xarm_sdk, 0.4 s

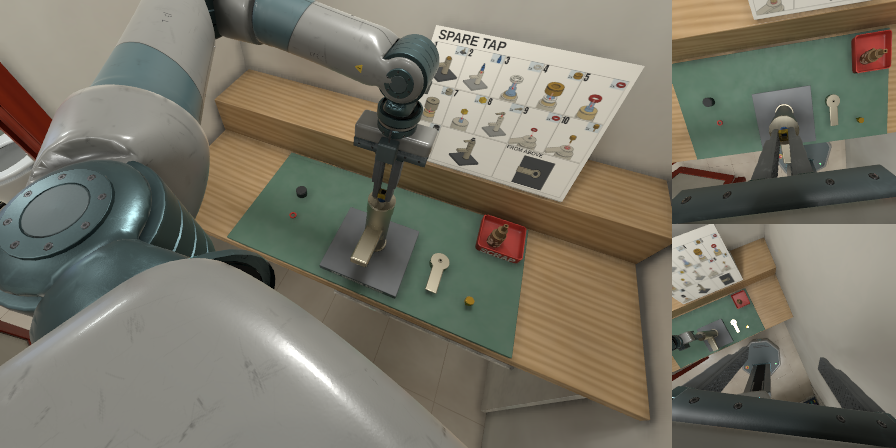R 464 -183 776, 4 -13 -99, -22 -97 12, 128. L 471 270 225, -1 0 -100, 33 -94 -1, 16. Base. Head 44 56. Camera 107 50 718, 40 39 -83, 70 -72 0
right.set_servo_cartesian([463.5, -182.8, 775.9, 173.0, -3.8, -12.5])
right.set_gripper_position(850)
left.set_servo_cartesian([470.7, 269.6, 225.3, -179.7, 0.5, 19.5])
left.set_gripper_position(106)
base.move(0.0, 0.0, 0.0)
head.move(44.2, 55.7)

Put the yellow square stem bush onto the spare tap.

right.set_servo_cartesian([462.8, -181.9, 776.3, 172.9, -3.9, -12.5])
left.set_servo_cartesian([472.2, 269.8, 222.5, -180.2, -0.2, 19.5])
left.set_gripper_position(73)
head.move(44.1, 55.6)
